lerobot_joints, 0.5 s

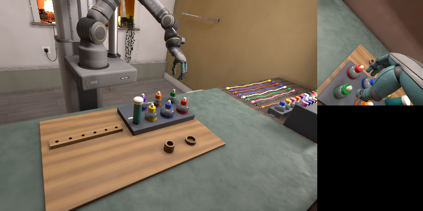R joints -112 36 -79 118 14 29 42, 414 240 912, 1 0 -100, 99 -16 1, 42, tips 12 12 105, 18 66 105, 3 67 105. Torso joints 496. Base. Camera 919 -292 1177, -64 57 -51, 60 79 13
{"j1.pos": -111.6, "j2.pos": 36.1, "j3.pos": -79.2, "j4.pos": 117.8, "j5.pos": 14.0, "j6.pos": 29.1, "j7.pos": 42.0, "grip.pos": 52, "thumb_x.pos": 12.4, "thumb_y.pos": 12.1, "thumb_z.pos": 104.5, "index_x.pos": 17.9, "index_y.pos": 66.1, "index_z.pos": 105.3, "middle_x.pos": 3.1, "middle_y.pos": 66.7, "middle_z.pos": 105.3, "t1.pos": 496.0, "forward.pos": 0.0, "left.pos": 0.0, "turn_left.pos": 0.0}

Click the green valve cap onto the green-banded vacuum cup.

{"j1.pos": -114.8, "j2.pos": 34.5, "j3.pos": -83.7, "j4.pos": 116.0, "j5.pos": 12.1, "j6.pos": 33.3, "j7.pos": 41.7, "grip.pos": 52, "thumb_x.pos": 12.5, "thumb_y.pos": 11.9, "thumb_z.pos": 104.7, "index_x.pos": 17.8, "index_y.pos": 66.3, "index_z.pos": 105.3, "middle_x.pos": 3.0, "middle_y.pos": 66.6, "middle_z.pos": 105.3, "t1.pos": 495.9, "forward.pos": 0.0, "left.pos": -0.2, "turn_left.pos": 0.0}
